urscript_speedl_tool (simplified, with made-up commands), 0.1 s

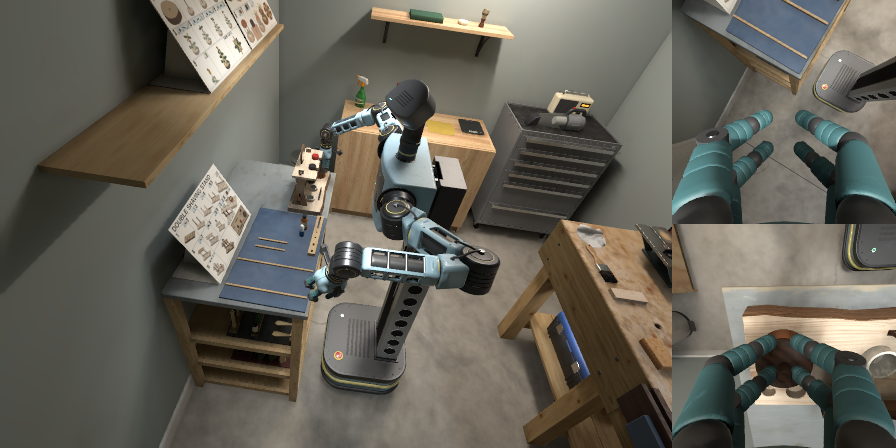R 47 1079 1620, -1 100 1, -12 1 -99, 12, tips 18 -15 131, 19 14 131, -19 14 131, -19 -14 131. L 43 814 610, -22 93 28, 91 9 40, 21, tips 19 18 131, 19 -19 131, -19 -19 131, -19 18 131. Base. Camera 1155, 7 67 74, 99 -11 0

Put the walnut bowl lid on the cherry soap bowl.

right: speedl(in_tool([0.001, 0.001, 0.012, -0.01, -0.03, 0.04]), a=5)
right: rq_move(227)
right: set_thumb([0.000, 0.000, 0.000])
right: set_index([0.000, 0.000, 0.000])
right: set_middle([0.000, 0.000, 0.000])
right: set_ring([0.000, 0.000, 0.000])
left: speedl(in_tool([0.000, 0.000, 0.000, 0.00, 0.00, 0.00]), a=5)
left: rq_move(207)
left: set_thumb([0.000, 0.000, 0.000])
left: set_index([0.000, 0.000, 0.000])
left: set_middle([0.000, 0.000, 0.000])
left: set_ring([0.000, 0.000, 0.000])
set_base([0.000, 0.000, 0.00])
